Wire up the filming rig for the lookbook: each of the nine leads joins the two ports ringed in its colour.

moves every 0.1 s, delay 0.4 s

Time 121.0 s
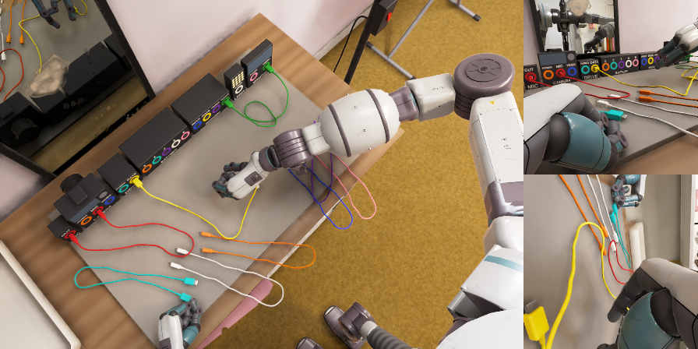C572 R472755330437568536448497414019t522530653i523585655m509554593e621679360 L454774240530582549553528420000t546420626i530443578m508450580e533766123

R499502502500493499500e504512498
R499501501500492500500 Lt497503503
R498501502500489500500
R499503503500482500500
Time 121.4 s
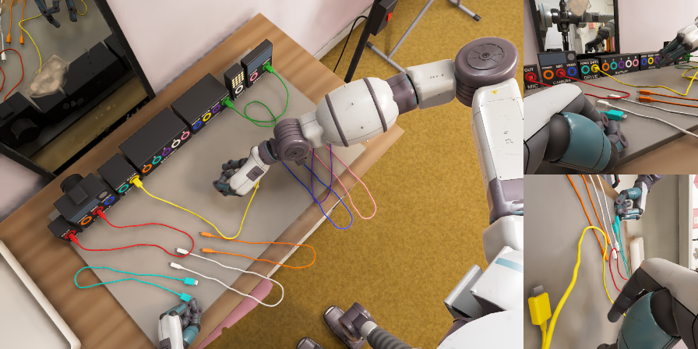C572 R472755331433568529458497409019t522530653i523585655m509554593e619674361 L454774240530582549553528420000t546420626i530443578m508450580e533766123

R499502504500477501500
R498502505500473501500
R498501506500471501500
R497501505500469501500e465511499
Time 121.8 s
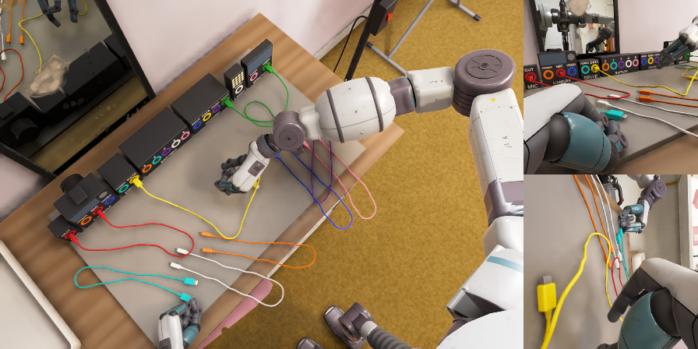C572 R473756331429568516475497403019t522530653i523585655m509554593e621684359 L454774239530582549553528420000t546420626i530443578m508450580e533766123

R496502505500469501500e458505499 Li500501500
R495502505500470500500e453502498
R495503505500472500500e451500497
R496503504500475499500e456503495
